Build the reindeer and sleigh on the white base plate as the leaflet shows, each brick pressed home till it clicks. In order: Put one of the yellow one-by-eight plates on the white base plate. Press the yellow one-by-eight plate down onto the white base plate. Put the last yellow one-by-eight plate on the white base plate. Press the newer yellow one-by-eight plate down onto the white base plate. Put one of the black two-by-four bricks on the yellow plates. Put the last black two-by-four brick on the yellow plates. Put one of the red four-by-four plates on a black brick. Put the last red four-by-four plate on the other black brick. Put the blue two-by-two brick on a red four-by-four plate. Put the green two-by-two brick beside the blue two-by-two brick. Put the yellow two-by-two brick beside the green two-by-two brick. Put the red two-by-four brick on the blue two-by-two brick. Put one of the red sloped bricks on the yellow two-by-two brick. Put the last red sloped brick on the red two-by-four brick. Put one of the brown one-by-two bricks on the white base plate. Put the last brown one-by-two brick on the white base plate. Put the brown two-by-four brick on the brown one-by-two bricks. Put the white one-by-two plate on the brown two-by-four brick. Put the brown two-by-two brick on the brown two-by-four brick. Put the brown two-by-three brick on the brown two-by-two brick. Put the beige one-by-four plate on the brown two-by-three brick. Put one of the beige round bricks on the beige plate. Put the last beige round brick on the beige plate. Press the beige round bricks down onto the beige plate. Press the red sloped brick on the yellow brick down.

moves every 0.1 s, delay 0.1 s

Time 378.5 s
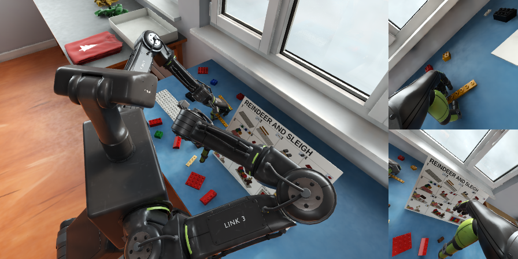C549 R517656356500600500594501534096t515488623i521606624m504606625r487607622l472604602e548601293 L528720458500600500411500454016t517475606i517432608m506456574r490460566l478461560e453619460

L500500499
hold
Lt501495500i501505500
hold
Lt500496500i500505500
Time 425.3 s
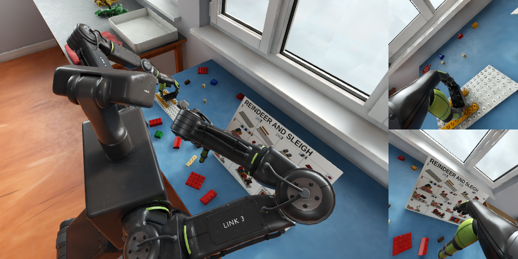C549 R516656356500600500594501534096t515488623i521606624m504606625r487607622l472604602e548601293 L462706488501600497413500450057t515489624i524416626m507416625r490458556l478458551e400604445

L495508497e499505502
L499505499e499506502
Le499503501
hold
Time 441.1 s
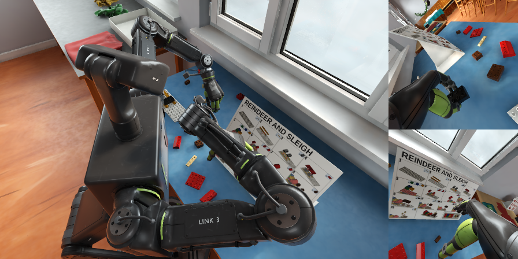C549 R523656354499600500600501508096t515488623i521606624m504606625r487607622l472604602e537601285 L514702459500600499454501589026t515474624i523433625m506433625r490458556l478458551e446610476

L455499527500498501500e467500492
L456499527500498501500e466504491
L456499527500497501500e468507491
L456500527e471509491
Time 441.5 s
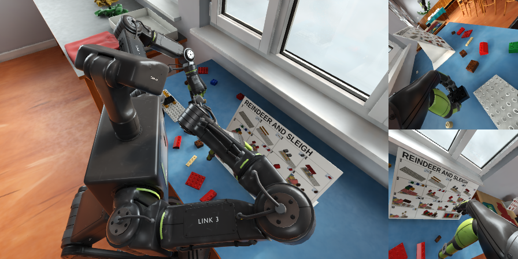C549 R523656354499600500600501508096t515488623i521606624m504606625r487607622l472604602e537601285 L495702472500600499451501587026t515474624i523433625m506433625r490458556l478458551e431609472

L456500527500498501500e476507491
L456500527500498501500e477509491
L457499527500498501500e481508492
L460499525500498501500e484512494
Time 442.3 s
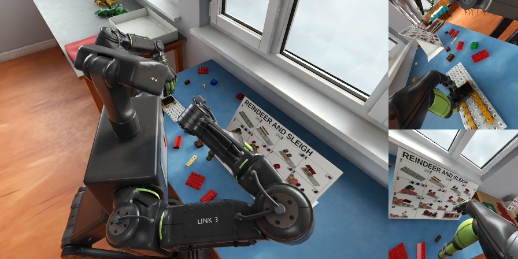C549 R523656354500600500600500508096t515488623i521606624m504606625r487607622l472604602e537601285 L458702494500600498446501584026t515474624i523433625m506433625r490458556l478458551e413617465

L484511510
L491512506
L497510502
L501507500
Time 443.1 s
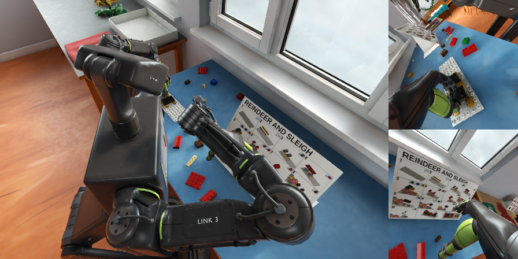C549 R523656354500600500600500508096t515488623i521606624m504606625r487607622l472604602e537601285 L451709500499600498445501584026t515474624i523433625m506433625r490458556l478458551e413624466

hold
L501499499
L502500500
L503501500
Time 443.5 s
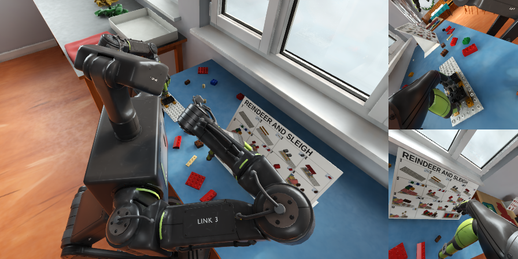C549 R523656354500600500600500508096t515488623i521606624m504606625r487607622l472604602e537601285 L450709500499600498444501583026t515474624i523433625m506433625r490458556l478458551e412624466

L502502500
L501502499
L501502499
L501503499
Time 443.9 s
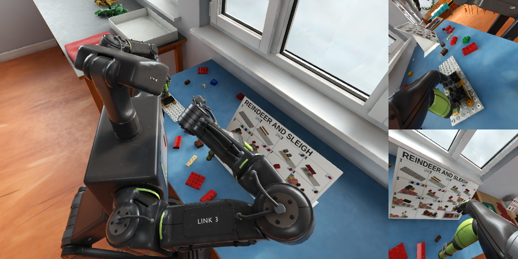C549 R523656354500600500600500508096t515488623i521606624m504606625r487607622l472604602e537601285 L451710500499600498444501583026t515474624i523433625m506433625r490458556l478458551e413624466

L501504499
L501506499
L501508499t501475492i499512496m499511496r500499500
L501510499
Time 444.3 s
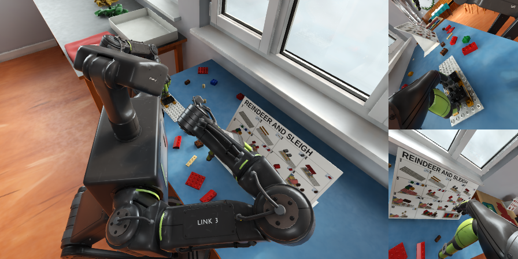C549 R523656354500600500600500508096t515488623i521606624m504606625r487607622l472604602e537601285 L451711500499600498444501583026t515475624i523434625m506434625r490458556l478458551e413625467

L500511500
L500510500
hold
hold
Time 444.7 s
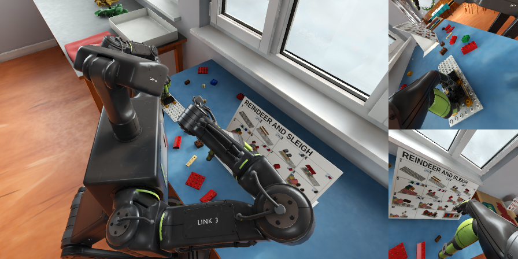C549 R523656354500600500600500508096t515488623i521606624m504606625r487607622l472604602e537601286 L451713500499600498444501583026t515475624i523434625m506434624r490457556l478458551e414626467

L501501500
L501497500
L501497500
hold
L500497498
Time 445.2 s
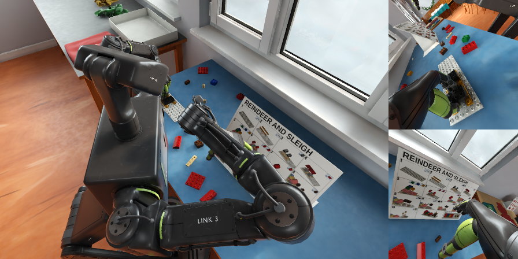C549 R523656354500600500600500508096t515488623i521606624m504606625r487607622l472604602e537601286 L451712500499600498444501583026t514475624i523434625m506434625r490457556l478458551e414626467

hold
Lt503475492m500512495
L501499499
L502500499
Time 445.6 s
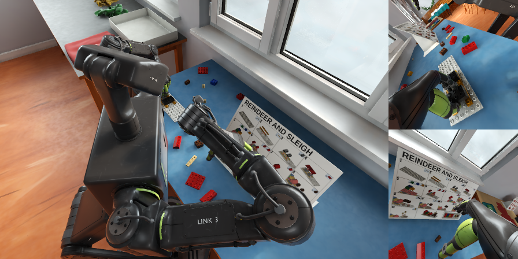C549 R523656354500600500600500508096t515488623i521606624m504606625r487607622l472604602e537601285 L451712500499600498444501583026t514475624i523434625m506434625r490457556l478458551e413625467

hold
L502499499
hold
L501499499
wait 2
L501498499501499499500
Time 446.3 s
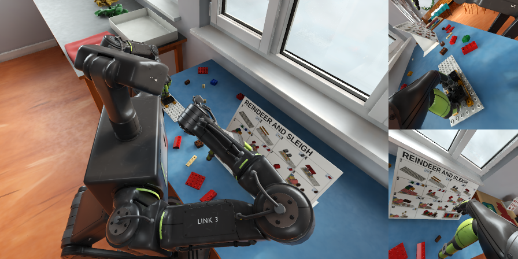C549 R523656354500600500600500508096t515488623i521606624m504606625r487607622l472604602e537601285 L451712500499600498444501583026t515475624i523434625m506434625r490457556l478458551e414625467

hold
hold
L500500499
L500502499
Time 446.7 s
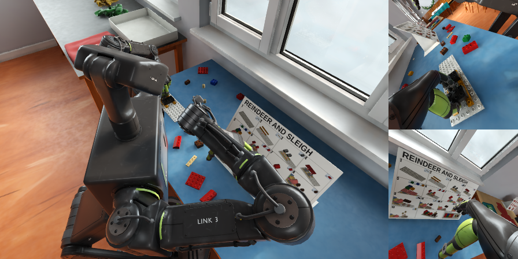C549 R523656354500600500600500508096t515488623i521606624m504606625r487607622l472604602e537601285 L451712500500600499444501583026t515475624i523434625m506434625r490457556l478458551e413625466

L501503499
L501503499
L501505499
L501508499
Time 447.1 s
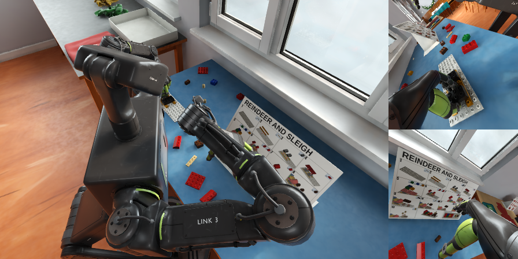C549 R523656354500600500600500508096t515488623i521606624m504606625r487607622l472604602e537601285 L451713500500600499444501583026t515475624i523434625m506434624r490457556l478458551e413626466

L501509499
L501508499
L501509499
hold
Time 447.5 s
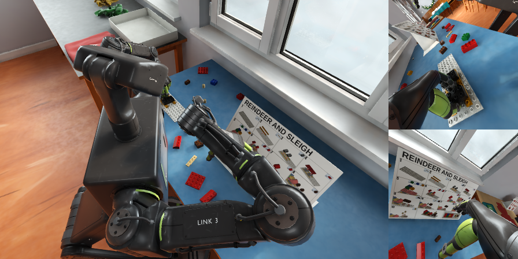C549 R523656354500600500600500508096t515488623i521606624m504606625r487607622l472604602e537601286 L451714500500600499444501583026t515475624i523435624m506435624r490457556l478458551e413627467

hold
L501503500
L501499500t502480495i499508498m500508498
L501499499t500493498i500503499m500503499
Lt500501500i500499500m500499500
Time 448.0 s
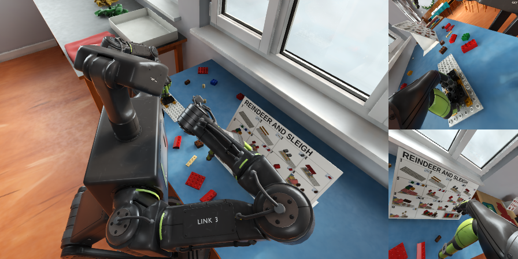C549 R523656354500600500600500508096t515488623i521606624m504606625r487607622l472604602e537601286 L451714500500600499444501583026t515475624i523434625m506434624r490457556l478458551e413627467

Lt500503500i500497500m500497500
Lt500503500
hold
L501498499
L501493499
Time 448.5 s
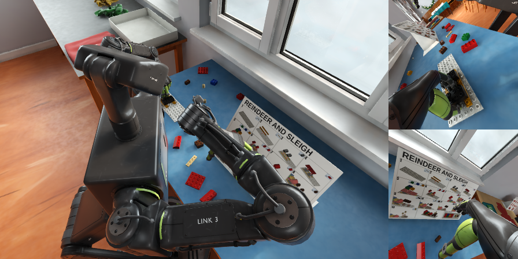C549 R523656354500600500600500508096t515488623i521606624m504606625r487607622l472604602e537601285 L451714500500600499444501583033t515479624i524431625m506431624r490457556l478458551e413627467

L500488499
L500482499i500499500m500498500r500501502l500502504
L500478499t500505501i500492501m500492501r500502506l500501503e499488498
L501479499t500517501i500481501m500481501r500501504l501502506e499490498
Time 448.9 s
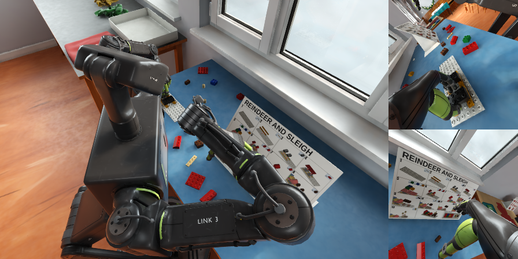C549 R523656354500600500600500508096t515488623i521606624m504606625r487607622l472604602e537601285 L451710500500600499444501583034t515479624i524431625m506431624r490457557l478459552e412625465

L501483499t500515500i500483500l501501504e499493498
L501494500m500489500r500500502l500500503e500498499
L501504499l500500502
L501506499i500499500r500500502
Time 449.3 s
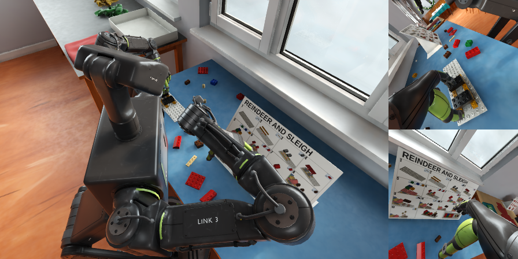C549 R523656354500600500600500508096t515488623i521606624m504606625r487607622l472604602e537601285 L451703500500600499444501583067t514494624i524412625m506412625r490459561l478461557e411621464

Lr500500502
Lr500500502l501500501
hold
Lr500500501
Lt500502500i499497500m500505499
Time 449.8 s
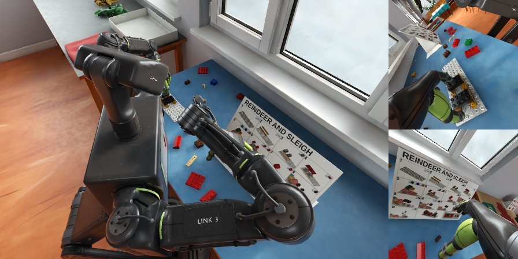C549 R523656354500600500600500508096t515488623i521606624m504606625r487607622l472604602e537601285 L451705500500600499444501583069t515495624i524411625m506411625r490459565l479461559e412622465

Lt500507501i496492501m499522491
Lt501512500i494487500m499541469r500501501
Lt501513499i494488498m500537456
Lt500509498i495493498m501519462
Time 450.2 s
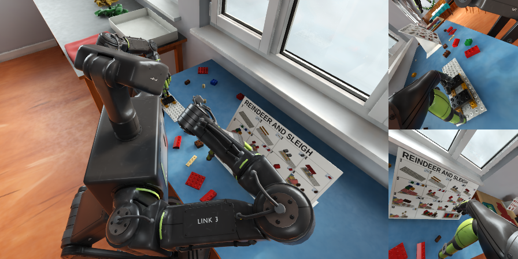C549 R523656354500600500600500508096t515488623i521606624m504606625r487607622l472604602e537601285 L451705500500600499444501583068t515505625i519399625m505446604r490459566l479461559e412622465

hold
hold
Lt500501500
L501498500t500490502i500505502
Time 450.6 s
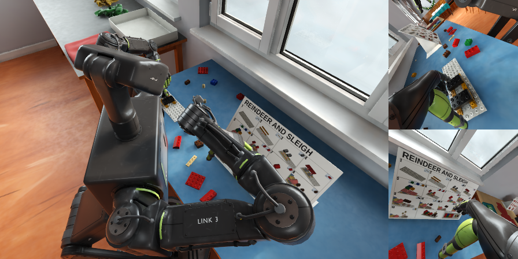C549 R523656354500600500600500508096t515488623i521606624m504606625r487607622l472604602e537601285 L451705500500600499444501583071t515512623i515394624m506456575r490460566l479461559e412622465

L505495504500497500500t500490502i500511502
L510491509500493500500t500487501i500511501
L514493513500488500500t500499501i500502501m500500499e503507503
L517496516500484500500t500492502i500508502m500500497r500500498l500500499e502512503
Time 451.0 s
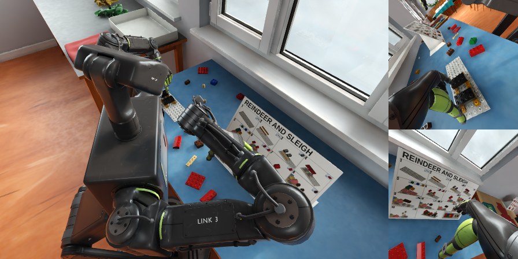C549 R523656354500600500600500508096t515488623i521606624m504606625r487607622l472604602e537601285 L454703503500600499438501578055t514501625i515406626m506456575r490460566l479461559e412622465

L517498516500483500500t500497499i500503499m501500500r499500500l500501500e502515504
L516499515500483500500t500498498i500504499m500500501r500500501l500500501e500514501
L516500515501482500500t500501500i500498500m500500501r500499500l500499500e501511502
L515499514501482500500t500501499i500498499r500500501l500499500e500510501
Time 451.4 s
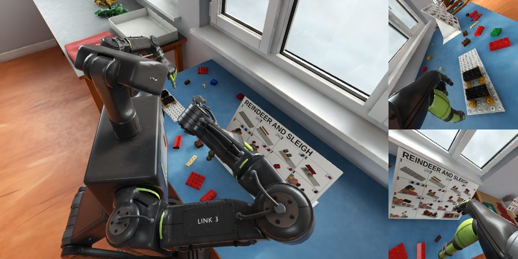C549 R523656354500600500600500508096t515488623i521606624m504606625r487607622l472604602e537601285 L461703510500600498420501560049t515497625i515409626m506456574r490460566l479461560e413627466

L515499514500482500500t500494500i500506500r500500499l500500499e500510500
L514499514500482500500t501483499i501516499m500500497r500500497l500500498e501508501
L514500513501483500500t500502499i500498499m500500501r500500501l500501500e503503503
L514500513501483500500m500500501r500500501
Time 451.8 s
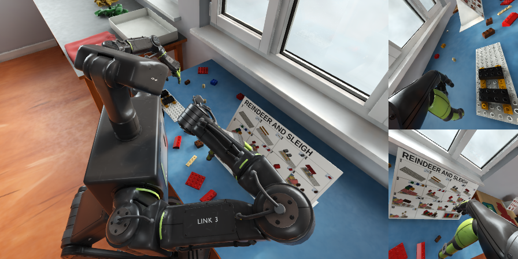C549 R523656354500600500600500508096t515488623i521606624m504606625r487607622l472604602e537601285 L467703517501600498407501536035t515487625i515419626m506456572r490460564l478461558e413631467

L514499512501482500500r500500502
L513499512500482500500t500504500
L513499512500482500500
L514500513501482500500
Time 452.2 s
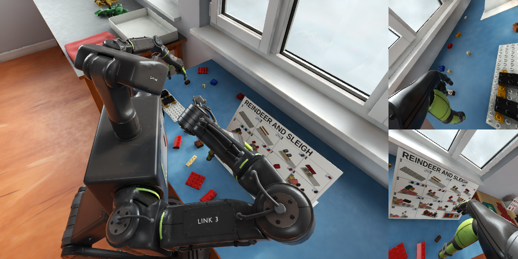C549 R523656354500600500600500508096t515488623i521606624m504606625r487607622l472604602e537601285 L473703523501600499400501510050t515498624i515409626m506456574r490460566l478461559e414630467

L514500513501482500500
L513499512500483500500
L513499512500483500500
L513499512501482500500
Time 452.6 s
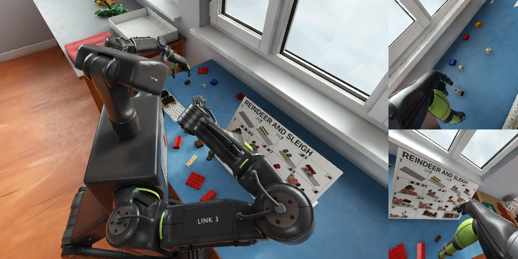C549 R523656354500600500600500508096t515488623i521606624m504606625r487607622l472604602e537601285 L478704528501600499401500483050t515498624i515409626m506456574r490460566l478461559e416628469

L513499512501482500500
L513499512501482500500
L514499512500483500500
L513499512500483500500
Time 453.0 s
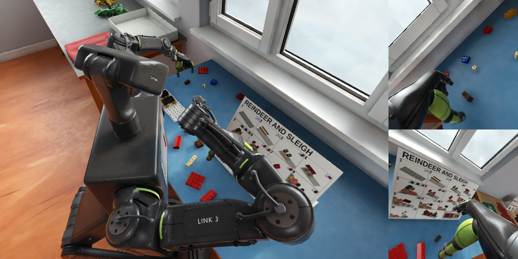C549 R523656354500600500600500508096t515488623i521606624m504606625r487607622l472604602e537601285 L484704534501600500410501457050t515498624i515409626m506456574r490460566l478461559e420624470

L513499513501482501500
L514499512501482501500
L514499512500482500500e530485508
L514499513500482500500e531487507
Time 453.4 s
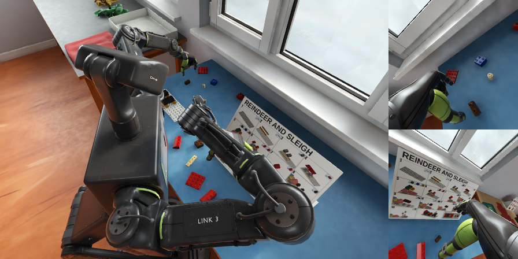C549 R523656354500600500600500508096t515488623i521606624m504606625r487607622l472604602e537601285 L490704540500600500424500435050t515498624i515409626m506456574r490460566l478461559e429619473

L514499513501482500500e531490506
L515500513501482500500e534492505
L514500513500482500500e536495505
L515500513500482500500
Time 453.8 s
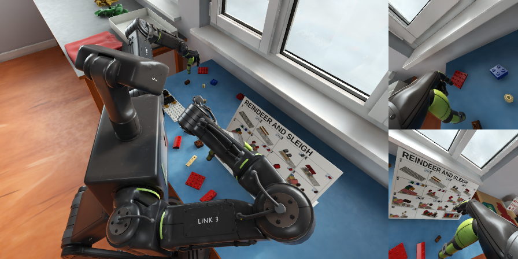C549 R523656354500600500600500508096t515488623i521606624m504606625r487607622l472604602e537601285 L496705547500600500445500417050t515498624i515409626m506456574r490460566l478461559e443613476

L515500513500482500500
L515501513500483500500
L516501515500483500500
L516501515500483500500e521521504
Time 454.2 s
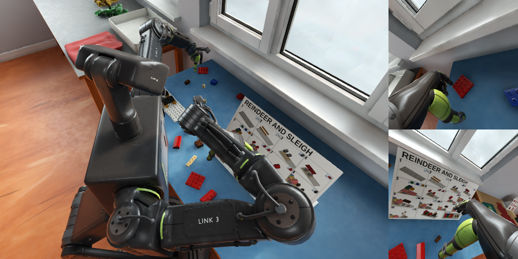C549 R523656354500600500600500508096t515488623i521606624m504606625r487607622l472604602e537601285 L502705553500600500468500405050t515498624i515409626m506456574r490460566l478461559e457614477

L514501512501485500500
L512501510501488500500
L510501509500490500500
L507504507500493500500
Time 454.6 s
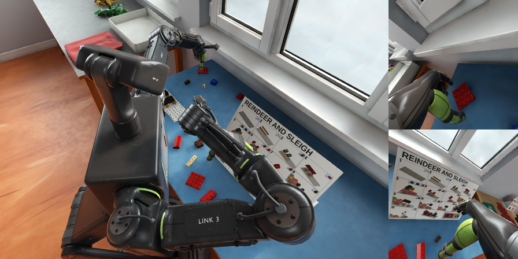C549 R523656354500600500600500508096t515488623i521606624m504606625r487607622l472604602e537601285 L508706559499600500489500401050t515498624i515409626m506456574r490460566l478461559e464622479

L506508504500497499500
L504507501501499499500
hold
L500499498
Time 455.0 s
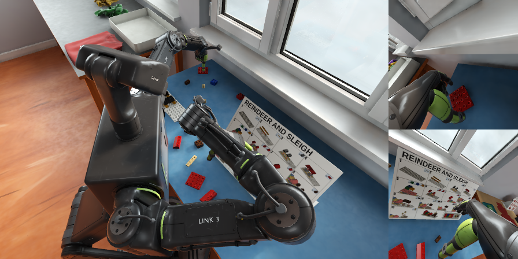C549 R523656354499600500600501508096t515488623i521606624m504606625r487607622l472604602e537601285 L510710562500600500495500400050t515498624i515409626m506456574r490460566l478461559e471628478

hold
hold
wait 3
L498497497
L497497497
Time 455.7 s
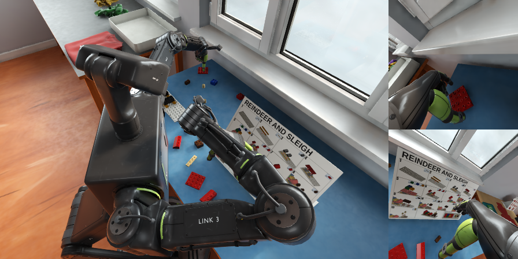C549 R523656354499600500600501508096t515488623i521606624m504606625r487607622l472604602e537601285 L510710562500600500494500400050t515498624i515409626m506456574r490460566l478461559e471628478

hold
hold
hold
hold
L498496498
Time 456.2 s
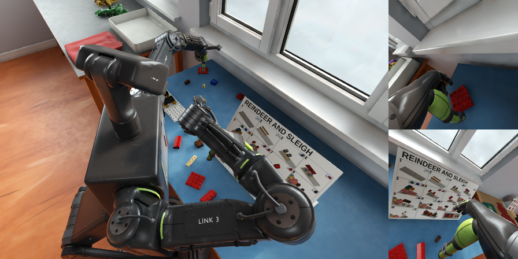C549 R523656354499600500600501508096t515488623i521606624m504606625r487607622l472604602e537601285 L509709561500600500494500400050t515498624i515409626m506456574r490460566l478461559e470628478

L497494499e493502501
L495493501e491505502
L493491503
L491489503501500500500
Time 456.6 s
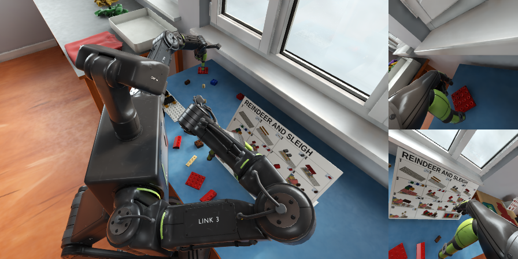C549 R523656354499600500600501508096t515488623i521606624m504606625r487607622l472604602e537601285 L508708562500600500495500400050t515498624i515409626m506456574r490460566l478461559e468628479

L490488503e486503502
L488489503501500500500e483507502
L487490503e483510502
L488492503e484512501
